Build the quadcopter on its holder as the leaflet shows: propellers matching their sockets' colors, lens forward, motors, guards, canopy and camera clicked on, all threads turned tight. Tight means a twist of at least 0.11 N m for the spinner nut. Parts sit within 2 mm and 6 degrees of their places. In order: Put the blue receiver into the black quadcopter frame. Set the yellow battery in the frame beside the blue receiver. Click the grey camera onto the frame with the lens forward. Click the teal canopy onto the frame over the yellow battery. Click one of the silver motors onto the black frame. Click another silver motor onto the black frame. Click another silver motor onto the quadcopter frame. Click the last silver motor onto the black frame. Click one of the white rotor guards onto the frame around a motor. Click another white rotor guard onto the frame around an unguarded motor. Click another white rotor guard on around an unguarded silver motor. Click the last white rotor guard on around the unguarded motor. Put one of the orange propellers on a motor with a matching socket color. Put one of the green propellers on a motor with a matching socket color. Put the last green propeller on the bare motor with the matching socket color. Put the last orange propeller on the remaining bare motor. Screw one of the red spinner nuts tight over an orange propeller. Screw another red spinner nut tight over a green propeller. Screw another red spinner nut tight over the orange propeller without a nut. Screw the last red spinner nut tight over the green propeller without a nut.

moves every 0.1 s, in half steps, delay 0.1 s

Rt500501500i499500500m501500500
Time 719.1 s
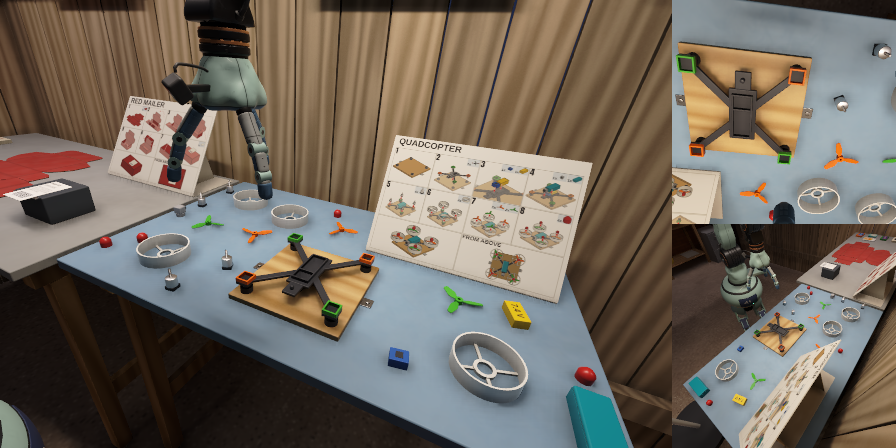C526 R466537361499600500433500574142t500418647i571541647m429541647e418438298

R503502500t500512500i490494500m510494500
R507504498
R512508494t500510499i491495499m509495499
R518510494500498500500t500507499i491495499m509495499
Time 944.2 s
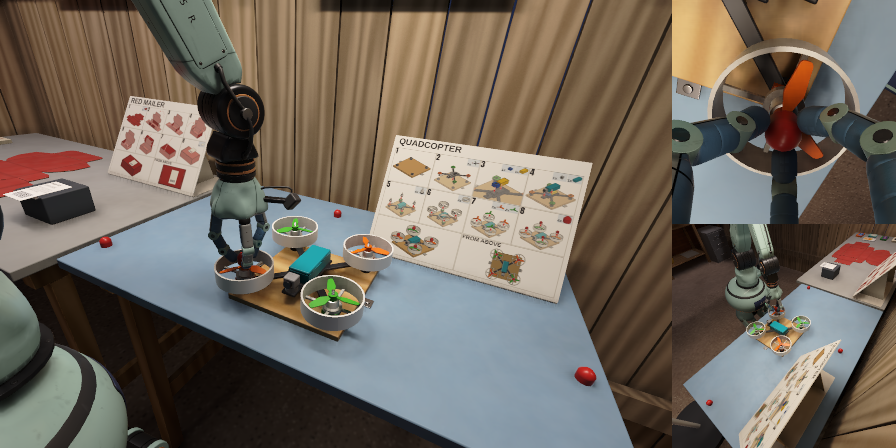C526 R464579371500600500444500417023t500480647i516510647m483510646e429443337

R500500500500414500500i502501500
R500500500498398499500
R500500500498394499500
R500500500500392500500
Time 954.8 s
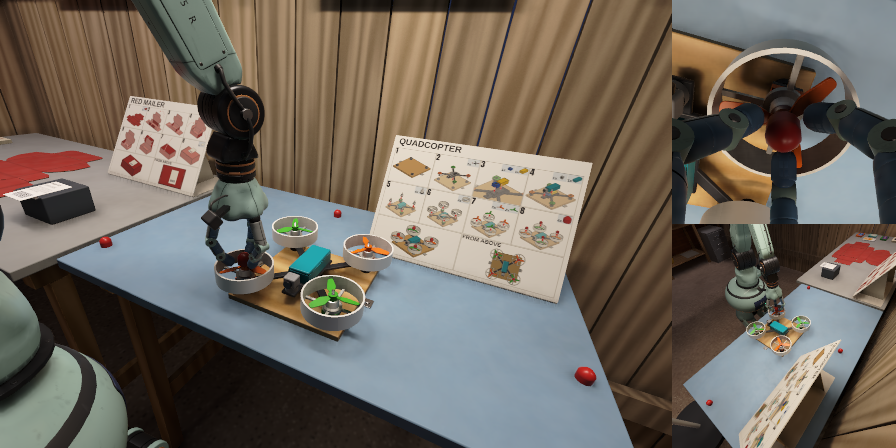C526 R463579371500600500416500554030t500477647i520511647m480512647e429443337

R500500500500424500500
R500500500500450500500
R500500500500472500500
R500500500500488500500
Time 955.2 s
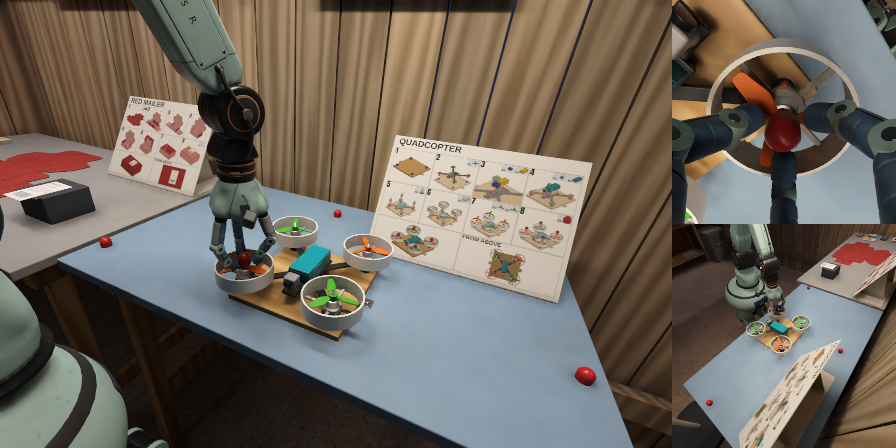C526 R463579371500600500400500507030t500477647i520511647m480512647e429443338

hold
hold
R500498500t500505500i495497500m504498500
hold
Rt500505500i495497500m504498500
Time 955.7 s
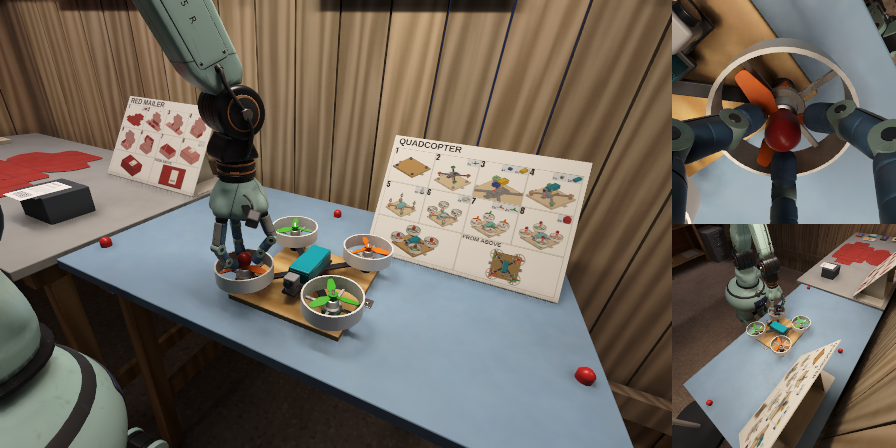C526 R463579371500600500400500504029t500478647i519511647m480511647e429443337

Rt500501500i495497500m505497500
R500500500500502500500i499499500
R502500501500506500500t500504498i494497497m504497498
R503500500500514500500t500511495i486492492m512493493
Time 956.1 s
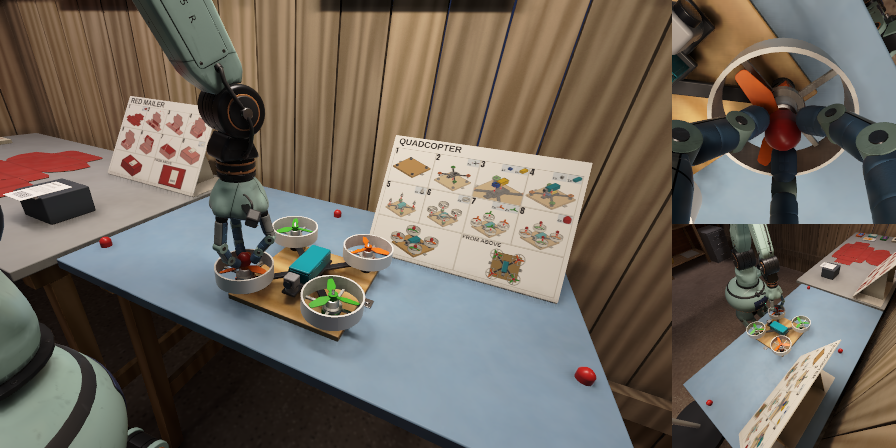C526 R463579371500600500400500504021t500480647i516509648m484509647e429443337

R501500498500528500500t500514494i483490490m515491491
R500500500500556500500
R500502500500584500500t500512495i484492491
R500502500500598500500t500512494i483491490m515490490
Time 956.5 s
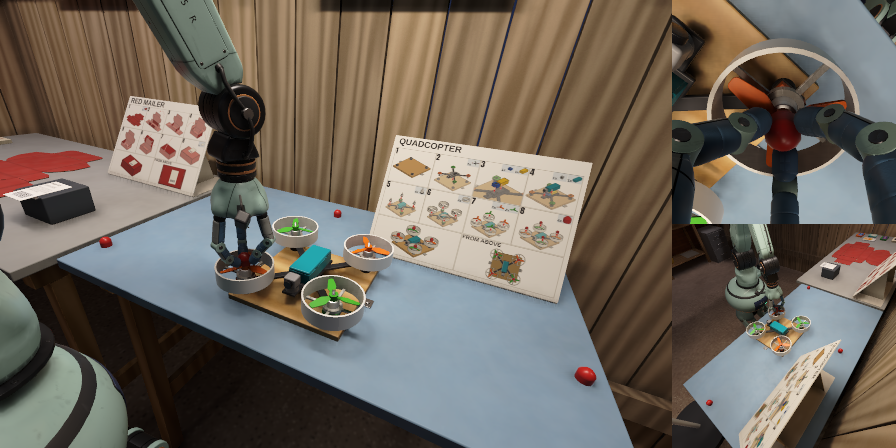C526 R464579371500600500404500528018t500483646i515508647m485509647e429443337

R500502500500600500500t500514493i481490488m517488489
R500502500500600500500t500516493i479489487m519487488
R500502500502600501500t500516492i478488486m519486487
R500502497502600501500
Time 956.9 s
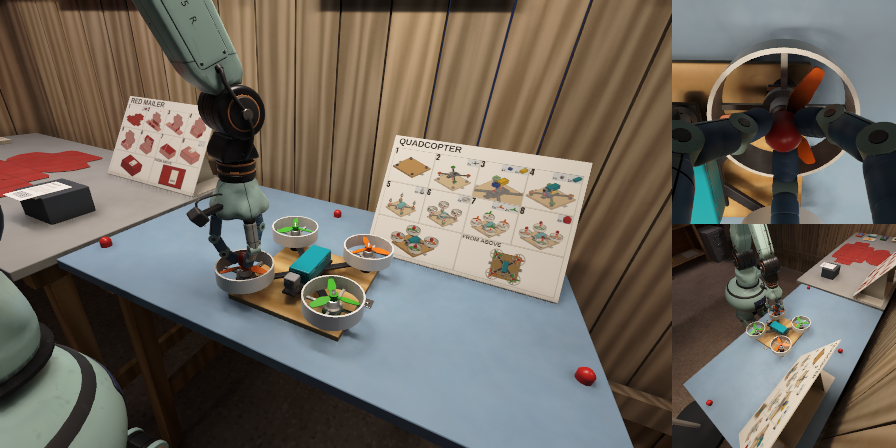C526 R464579371500600500450500586018t500483646i514508646m486509646e430443338

R500502497500602500500
R498502499500600500500
R498502499502600501500
R500502497502600501500
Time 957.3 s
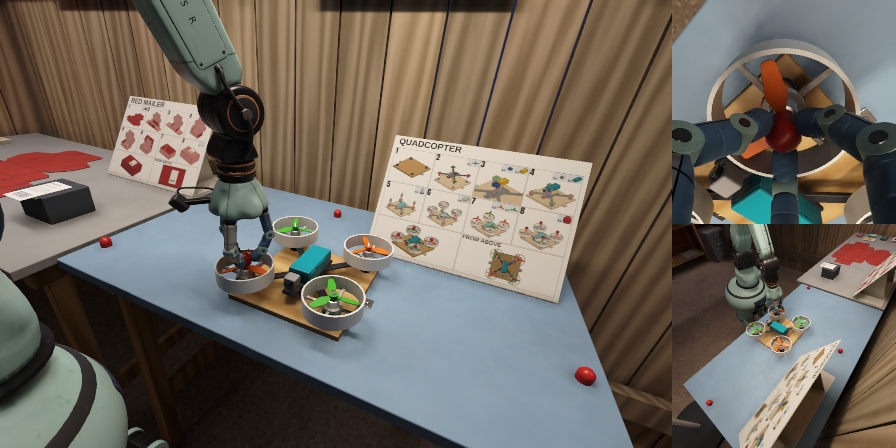C526 R464579371500600500523500597018t500483646i514508646m485509646e429443338

R500502497500600500500
R498502499500600500500
R498502499502600501500
R498502499502600501500
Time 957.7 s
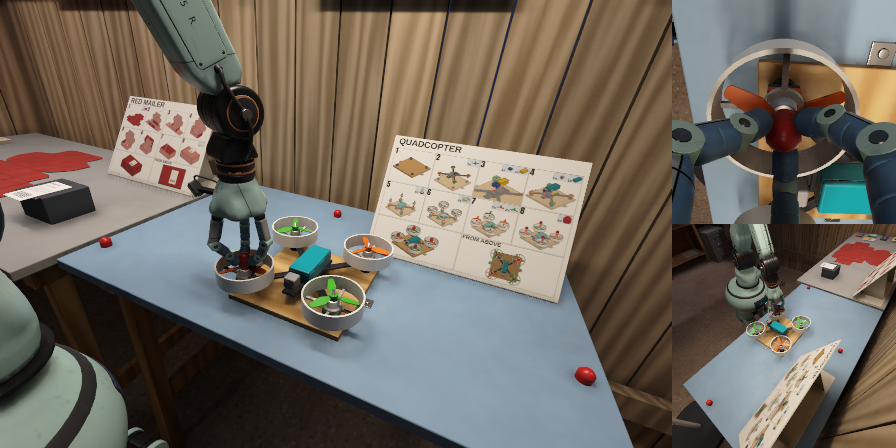C526 R464579371500600500584500555018t500483646i514508646m485509646e429443338

R498502499499600502500
R498502499499600502500
R498502499502596501500
R498502499502590501500
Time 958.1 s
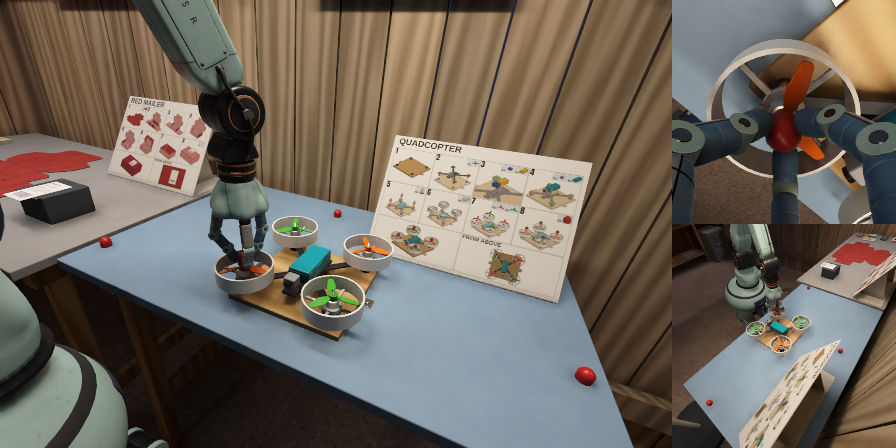C526 R464579371500600500598500482018t500483646i514508646m486509646e430443338

R498502499500582500500
R498502499500568500500
R498502499500556500500
R498502499500546500500
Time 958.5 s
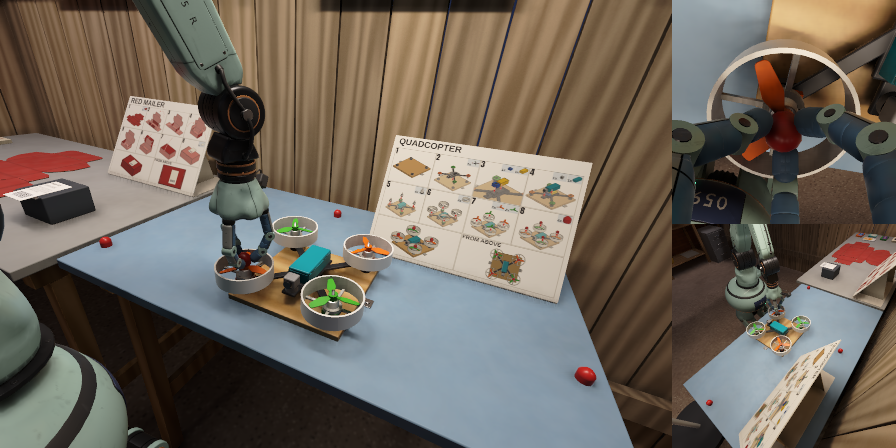C526 R464579371500600500570500428018t500483646i514508646m486509646e430443338

R497502500500538500500
R497502500500532500500i478489486m518485487
R498502499500530500500
R498502499500528500500
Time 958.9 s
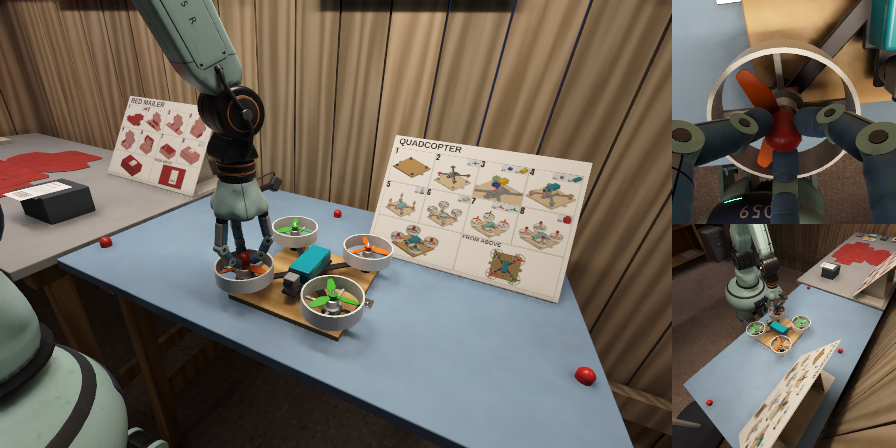C526 R464579371500600500545500411018t500483646i514508646m486509646e429443338

R498502499500526500500
R500502500500524500500
R500502500500522500500
R500502500500520500500i477491486m517484487
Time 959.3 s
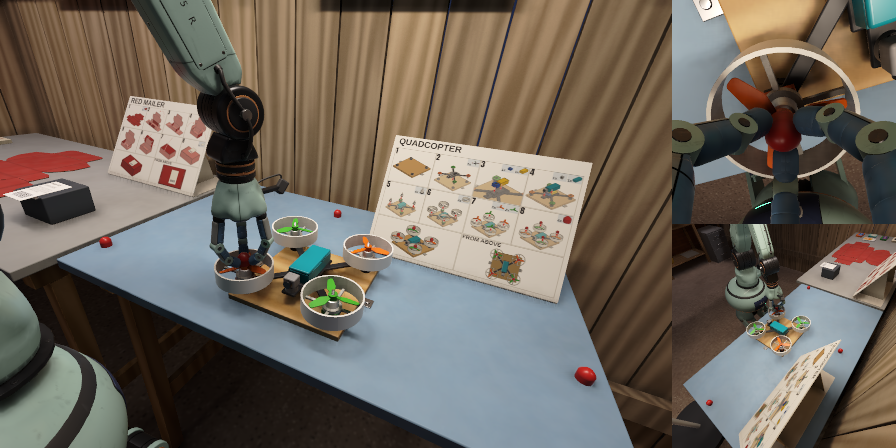C526 R464579371500600500526500403018t500483646i515507646m486510646e429443338

R500502500499520502500
R500502500499516502500
R500502500500512500500
hold
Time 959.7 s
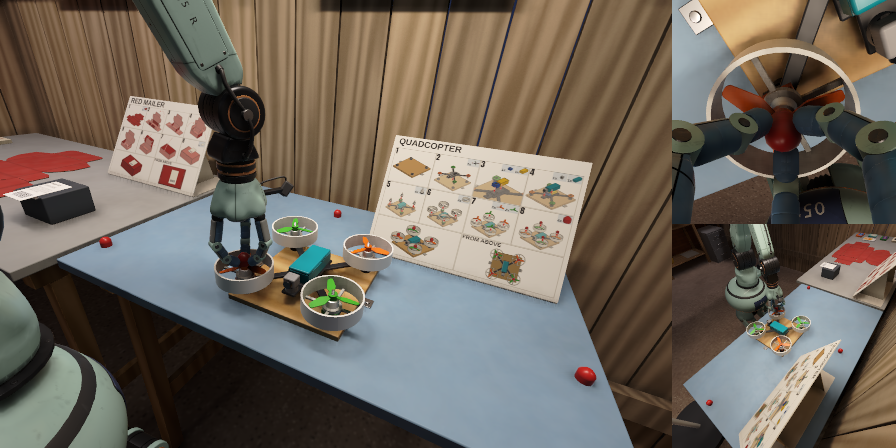C526 R464579371500600500512500401017t500483646i515507646m486510646e430443338

hold
R500502500500506500500i476492486m516483487
R500502500500512500500
R500502500500516500500
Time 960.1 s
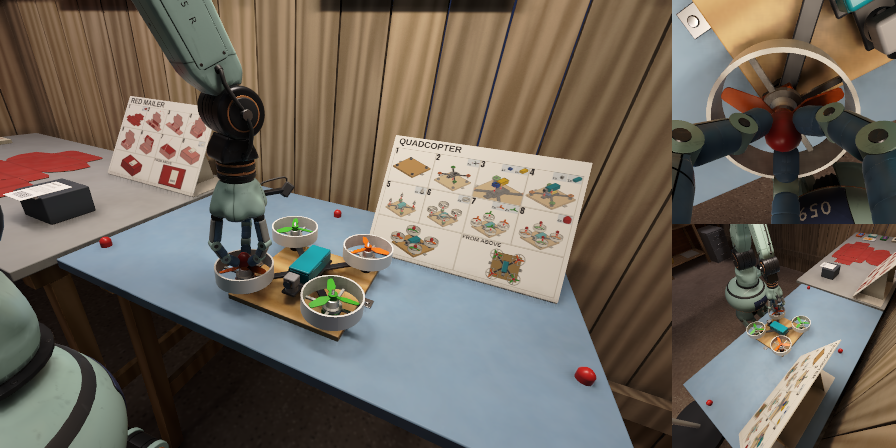C526 R464579371500600500508500400017t500483646i515507646m486510646e430443338

R500502500500516500500
R500502500500516500500i475493486m516482487
R500502500500514500500
R500502500500510500500
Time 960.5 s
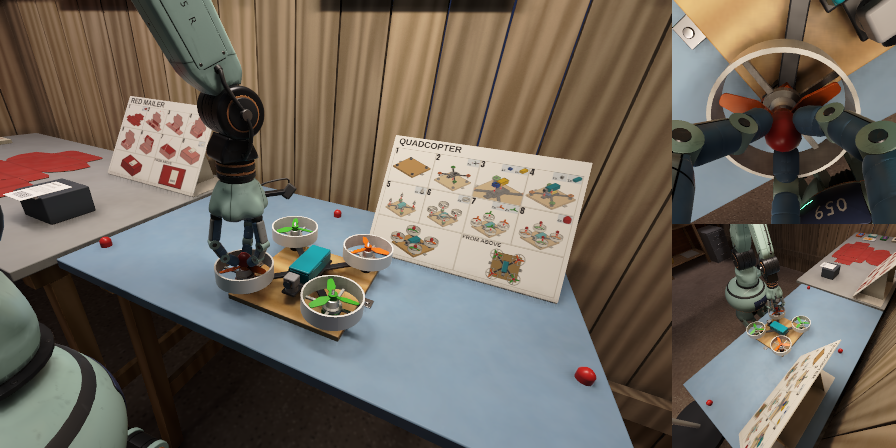C526 R464579371500600500496500400017t500483646i515507646m486510646e429443338

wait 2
Rt500512494i482493490m514489491
Rt500504498i493498497m504495497
Rt500499500i501501500m499500500
R500498500t500497500i502502500m497501500
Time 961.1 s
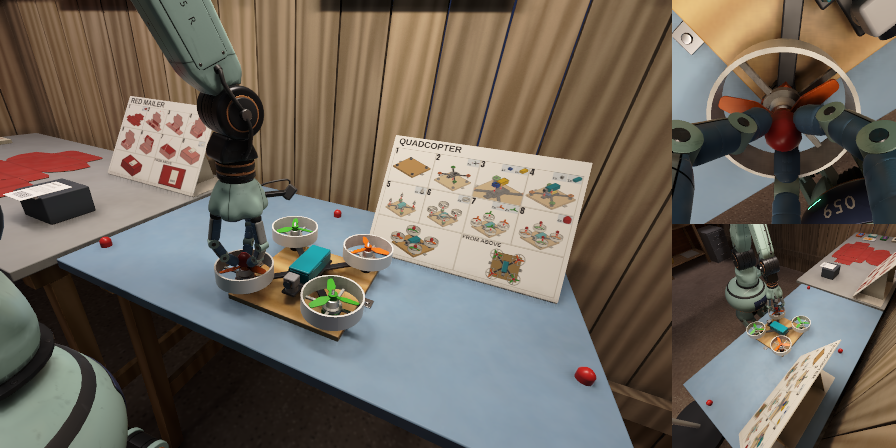C526 R463579371500600500492500400019t500482646i516507647m486510646e429443338

R500486500t500495500i504503500m496502500
R497470500500498500500t500493500i506505500m493502500
R492454501500492500500t500495501
R483444502500482500500t500498500i503503500
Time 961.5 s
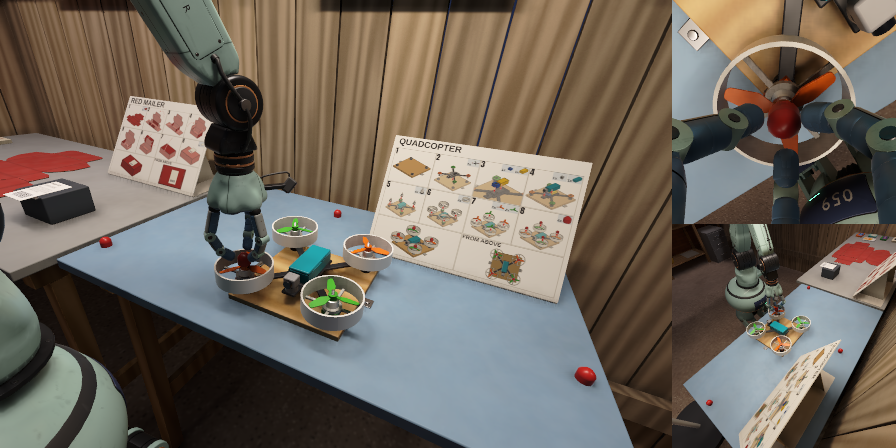C526 R463575371500600500493500400031t500476646i521511647m481512646e427442335

R459456506499468502500
R434474512499456502500
R415494520500444500500m500500501
R403510523500438500500
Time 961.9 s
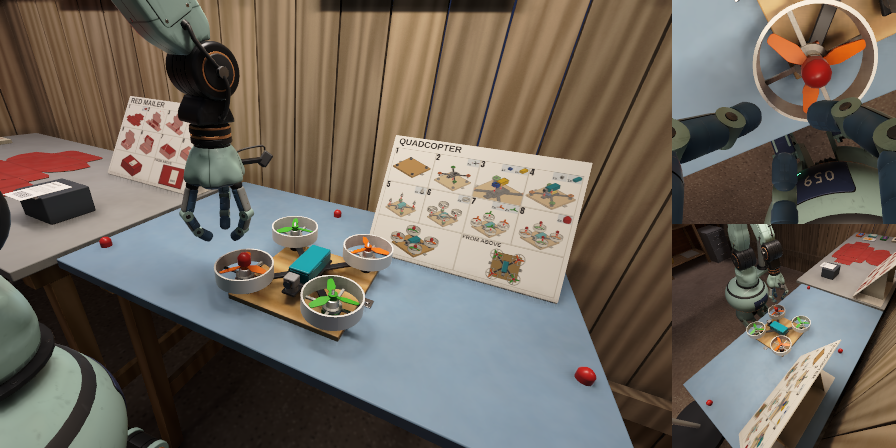C526 R452566373500600500520500402035t500475646i523513647m478513646e419439326

R398518529499434502500
R400520533500434503500
R401522539500434503500
R402522540500436503500
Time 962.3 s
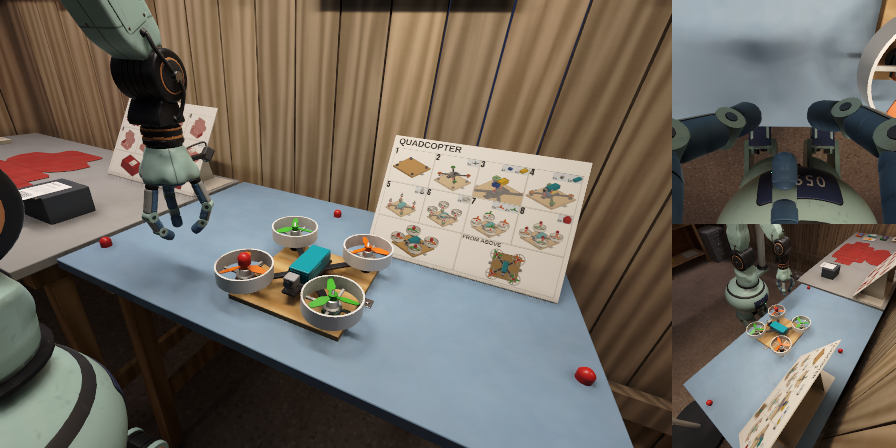C526 R431570379501600500564499424035t500475646i523513647m478513647e418439326

R404520544500436503500
R404520547500434503500
R404522547500434503500
R406522548500434503500
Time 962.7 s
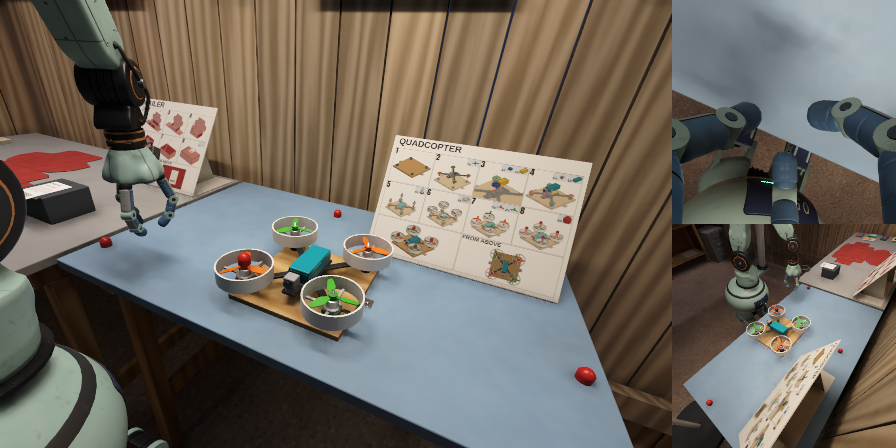C526 R410574389501600499593499464035t500475646i523513647m478513647e417441336

R406522548500434503500
R405526550500434503500
R409528548500436503500
R413532546502438501500
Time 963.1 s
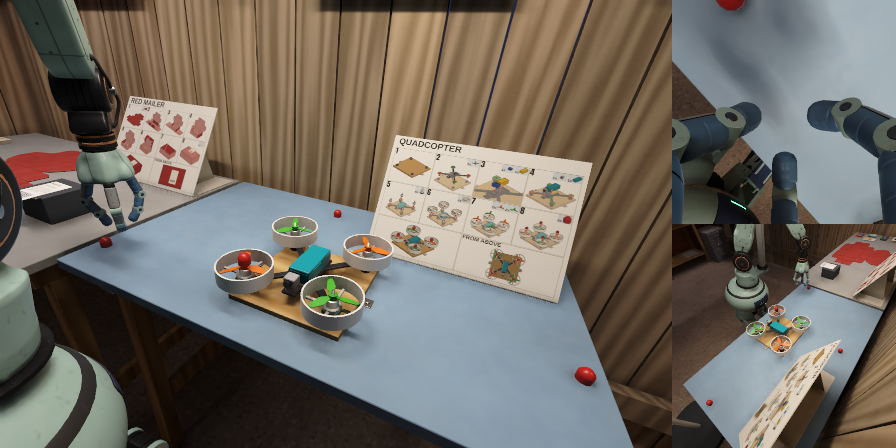C526 R390580399501600499599499512035t500475646i523513647m478513647e411446350

R426534538502446501500
R440536531500454503500
R460534522500464503500
R476530514502474501500
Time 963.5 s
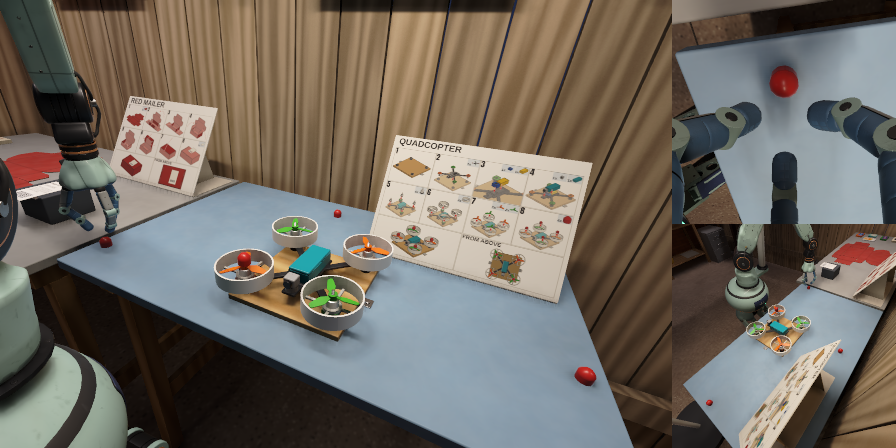C526 R375587407501600500587500549035t500475646i523513647m478513647e402453361

R488520506502484501500
R496510502
R500504500502498501500
hold
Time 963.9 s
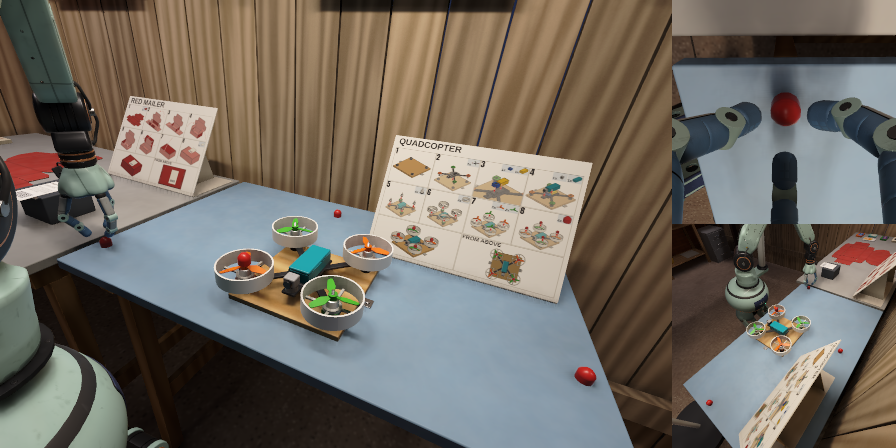C526 R372591408500600500582500558035t500475646i523513647m478513647e399456365

hold
R502512501
R502526501497500500500
R502530501
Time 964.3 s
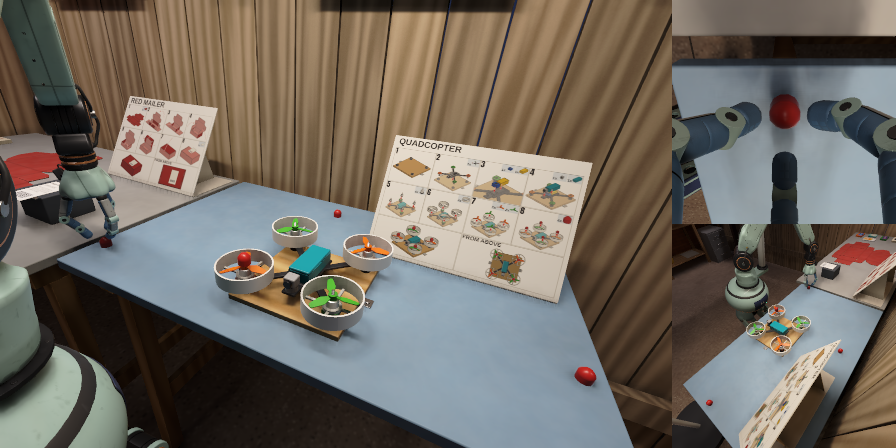C526 R373593408500600500582500558035t500475646i523513647m478513647e399457366

R499528502
R500518500
R500508500
hold
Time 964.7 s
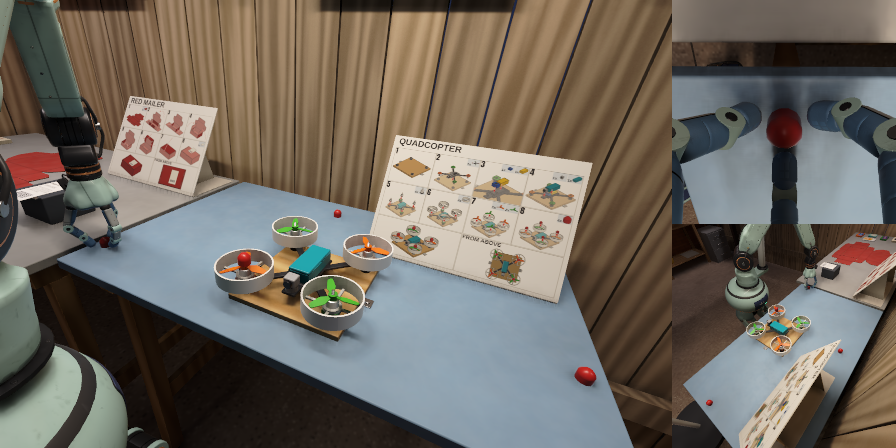C526 R373597409500600499582500558035t500475646i523513647m478513647e397460370

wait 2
Rt500504501i495498500m505497500
hold
Rt500505500i495498500m505497500
Rt500506500i495497500m505497500
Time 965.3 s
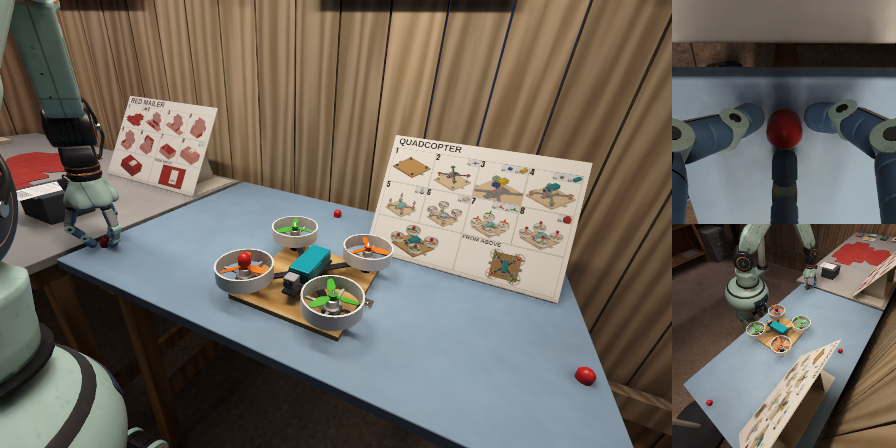C526 R373598409500600499582500558029t500478647i519511647m481511647e397460370

Rt500506500i496497500m505497500
Rt500505500i495497500m505496500
Rt500504498i495497497m506496497
Rt500509495i488493493m513492492
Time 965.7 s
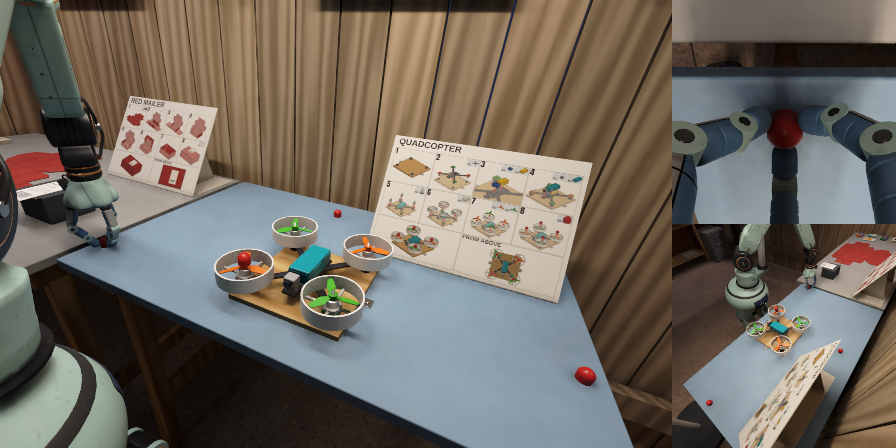C526 R373597409500600499582500558021t500482648i516510648m485509648e397460370

Rt500515492i481489488m519489487
Rt500516492m519489488
R500492500t500515492
R500478500
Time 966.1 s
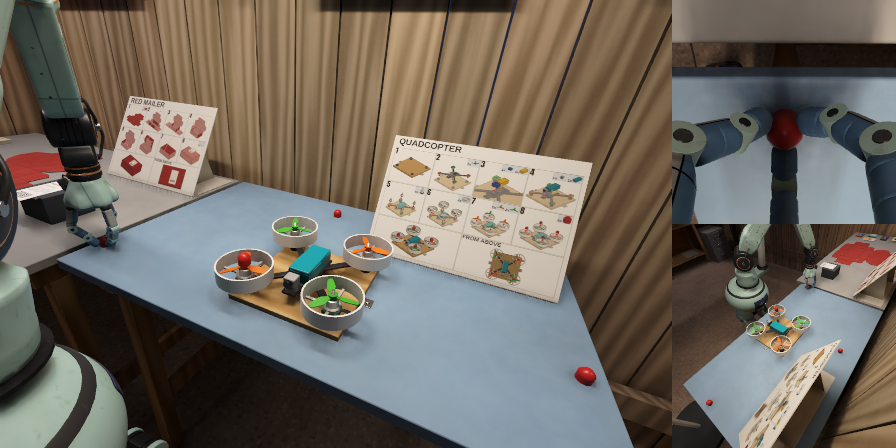C526 R373598409500600499582500558018t500483647i515509646m486508646e397460370

R506460499500488500500
R518444499500470500500i482489489
R537438501500452500500
R557438502501436498500
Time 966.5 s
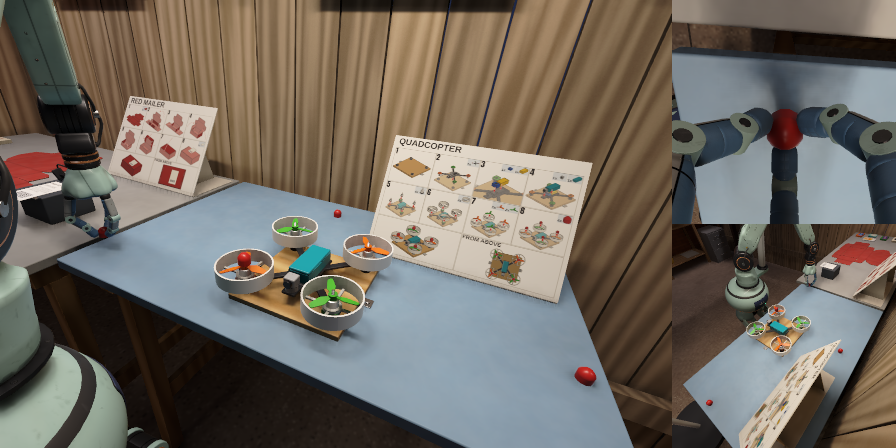C526 R374589409500600500575500566018t500483646i515509646m486508646e400456365

R576448501500428497500
R586458501498426499500
R590470502498426499500
R594478503500424497500
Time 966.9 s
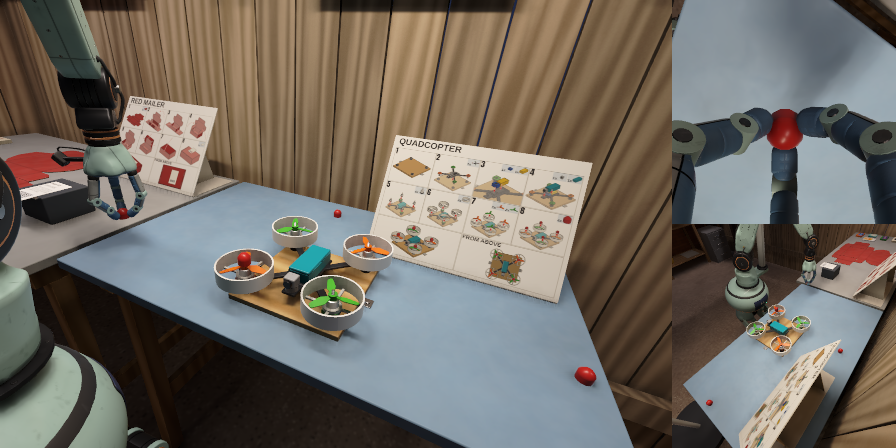C526 R389578409499600500533500595018t500483646i515509646m486508646e409449355

R594484503500426497500
R594488503500426497500
R597492503500424497500
R596494505500426497500
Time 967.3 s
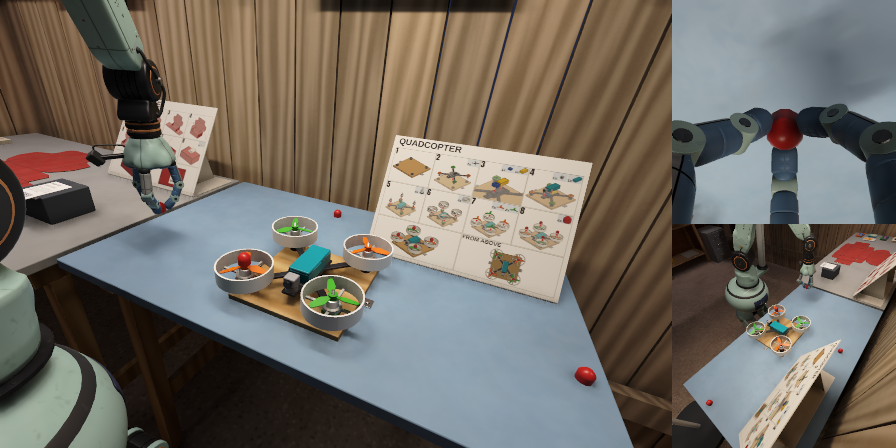C526 R410574410499600500476500597018t500483646i515509646m486508646e417446351

R596496505500426497500
R594500503500426497500
R596500505500426497500
R597500503500426497500
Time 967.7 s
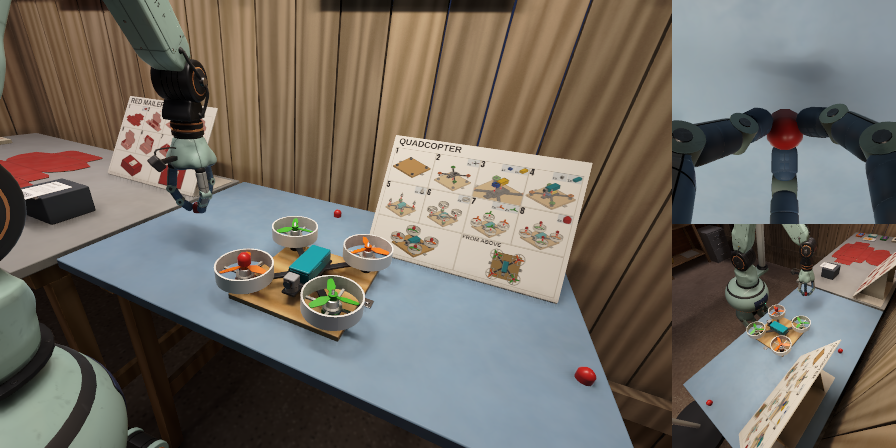C526 R431573410499600500428499569018t500483646i515509646m486508646e422447350

R597502503500426497500
R596502505500426497500
R596500505500424497500
R597502503500424497500
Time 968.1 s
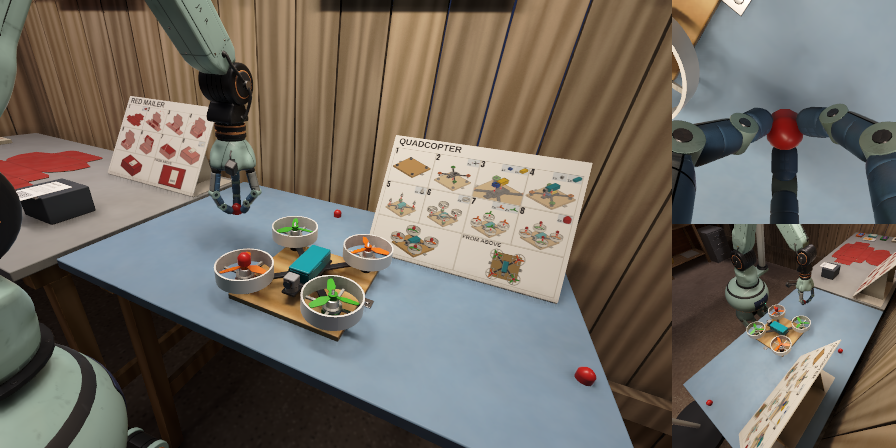C526 R452573411499600500402499520018t500483646i515509646m486508646e429449352

R592504504500430497500
R584504503500434497500
R572504503500446497500
R556504501498458499500
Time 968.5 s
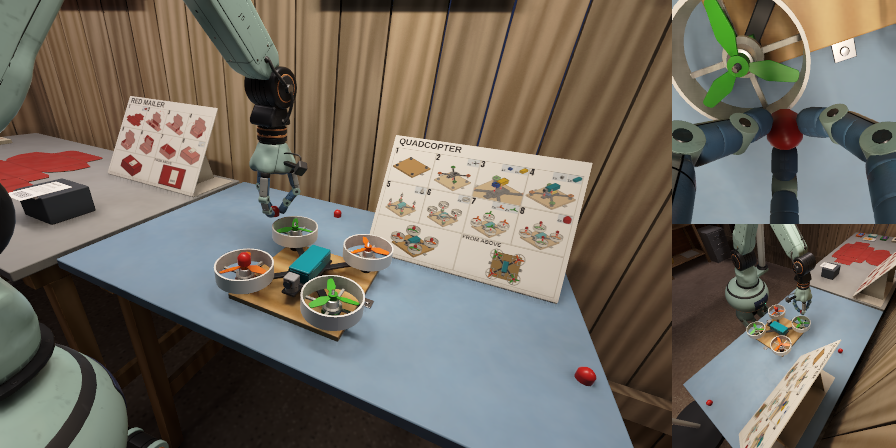C526 R473573411499600500406499466018t500483646i515509646m486508646e437453356

R537506501500470500500
R522504502501480498500
R513504500500488497500
R507502501
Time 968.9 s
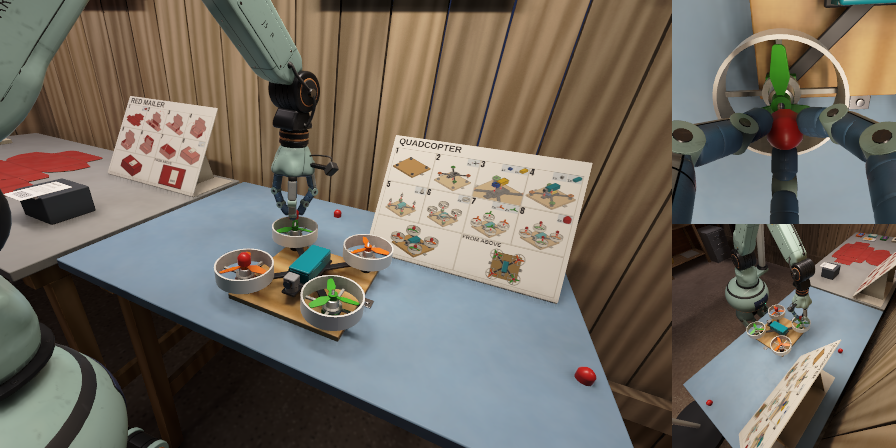C526 R482574412499600500417499444018t500483646i515509646m486508646e441456357

R504502501500498500500
hold
Ri482488489m518490489
hold
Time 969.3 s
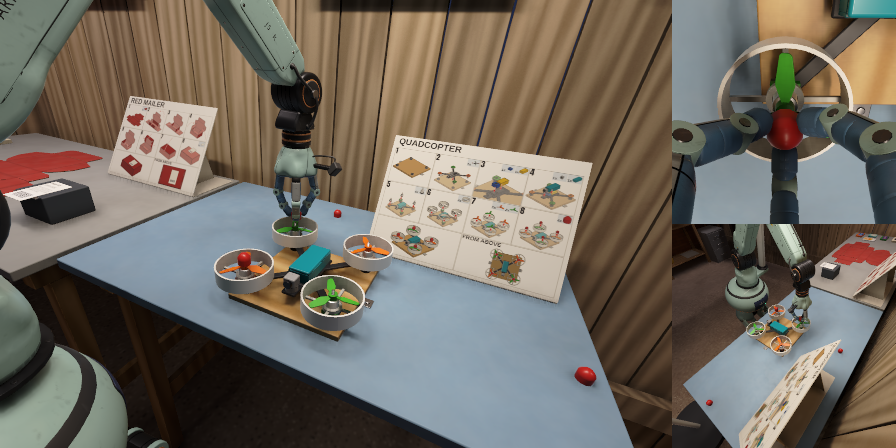C526 R483575412500600500419500442018t500483646i515509646m486508646e442456358

hold
R497504500
R494508501
R496508502
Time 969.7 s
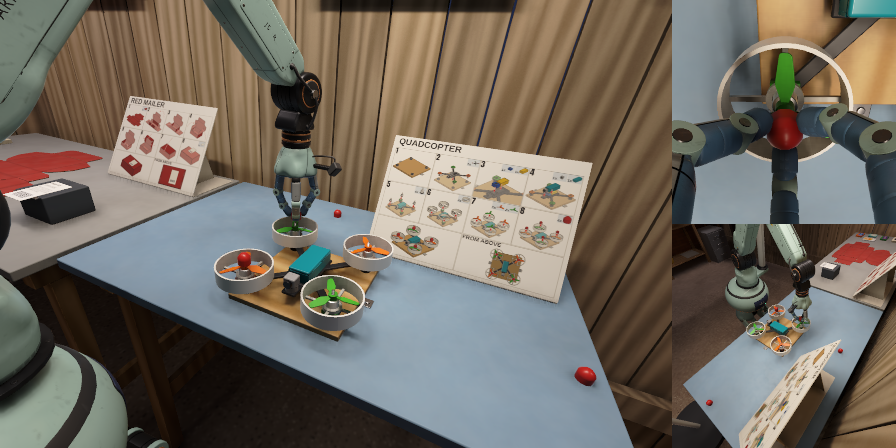C526 R483575412500600500418500442018t500483646i515509646m486508646e442456358

R499506502
R500508500
R500510500
R500510500
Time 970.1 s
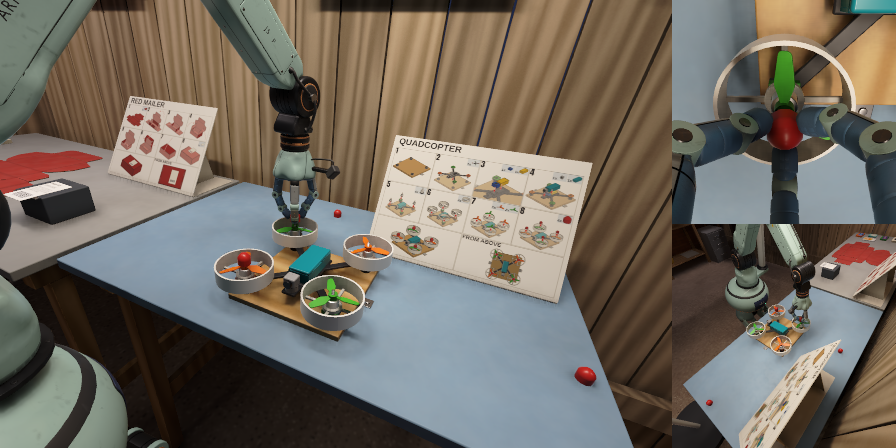C526 R482577412500600500418500442018t500483646i515509646m486508646e442457359

R500510500
R500508500
R500506500
hold
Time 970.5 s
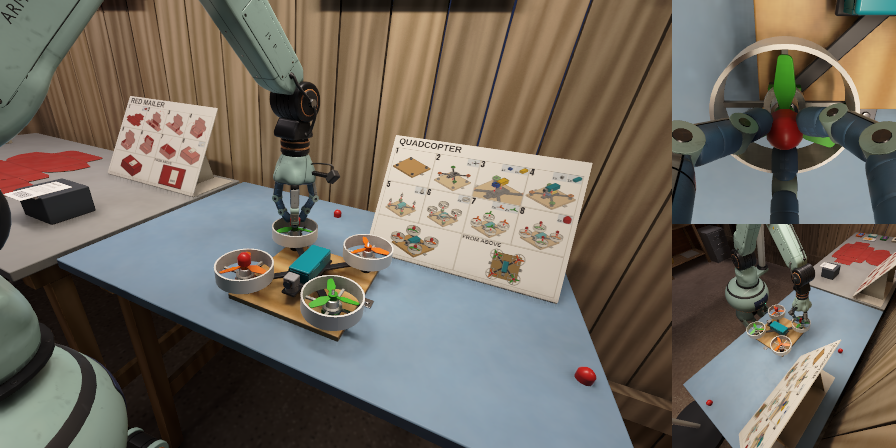C526 R482579412500600500418500442018t500483646i515509646m486508646e443458360

hold
R500504500500516500500
R500504500500536500500
R500504500500564500500
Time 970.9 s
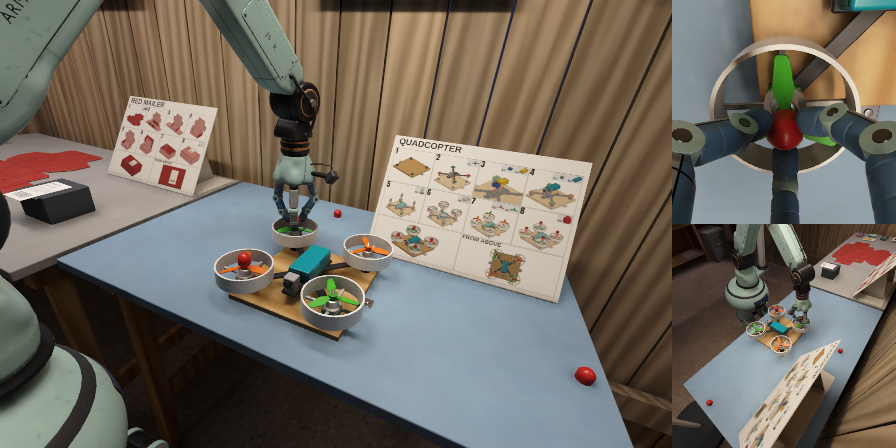C526 R482579412500600500414500450018t500483646i516508646m487509646e443458360

R500504500500588500500
R501504498502600501500
R501504498502604501500
R501504498500604500500
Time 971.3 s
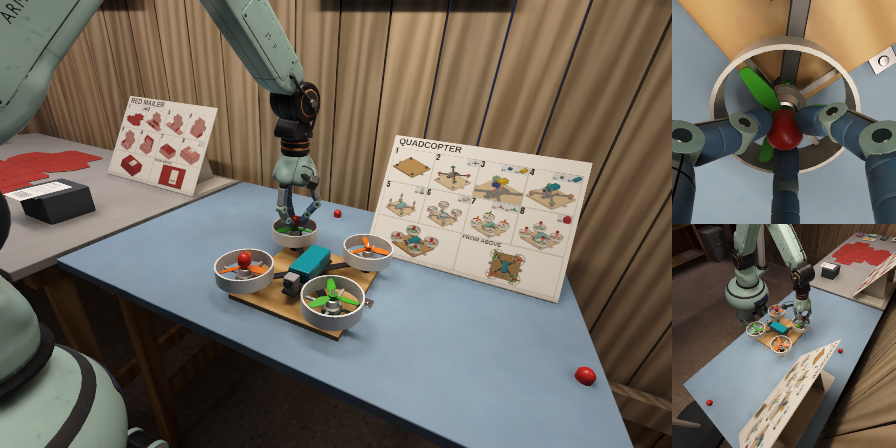C526 R482579412500600500401500513018t500483646i516508646m487509646e443458360

R501504498500602500500i481490489m516488490
R501504498500604500500
R501504498502604501500
R501504498502602501500
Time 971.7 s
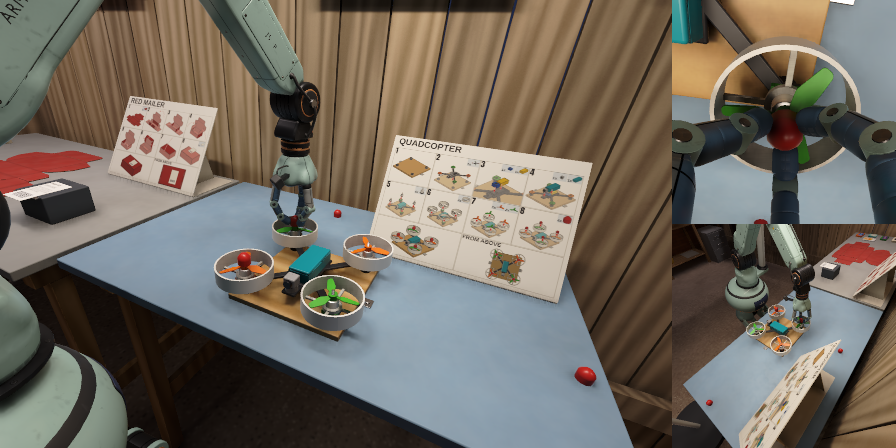C526 R483579412500600500438500578018t500483646i515509646m486509646e443458360

R500504497500606500500
R500504497500604500500
R500504497500604500500
R500504497502602501500
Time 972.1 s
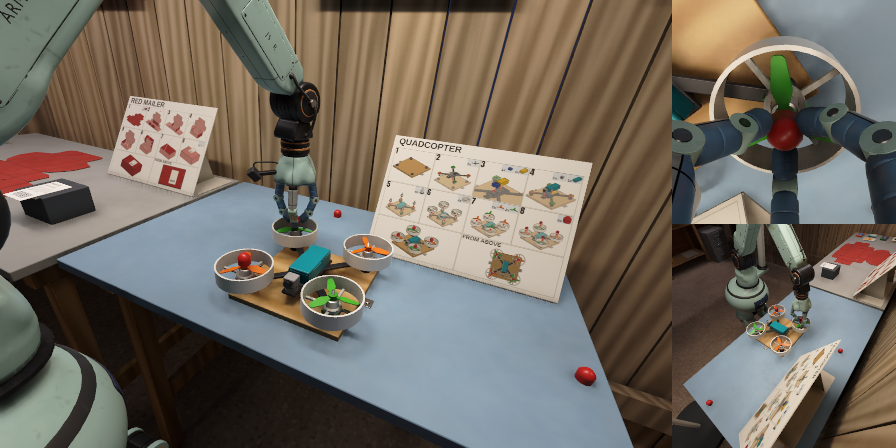C526 R483579412500600500511500599018t500483646i515509646m486509646e443458359

R500504497502604501500
R500504497500604500500
R500504497500604500500
R498504496502604501500
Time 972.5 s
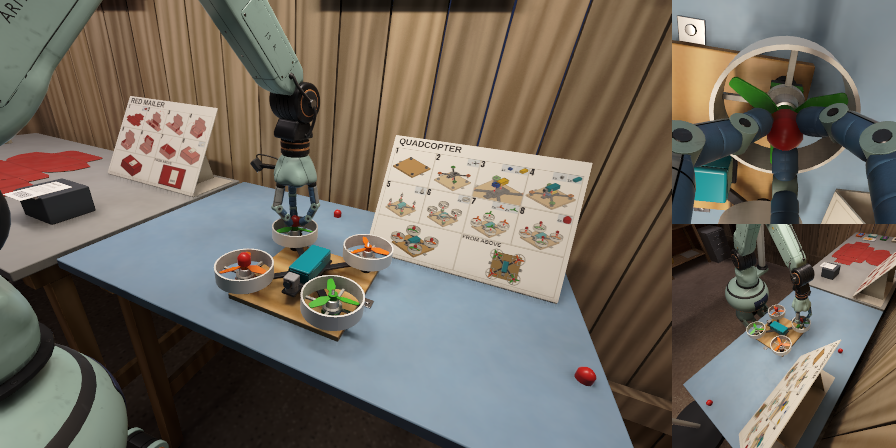C526 R482579411500600500578500563018t500483646i515509646m486509646e443458359

R497504498502604501500
R498504499500604500500
R498504499500604500500
R498504499502602501500
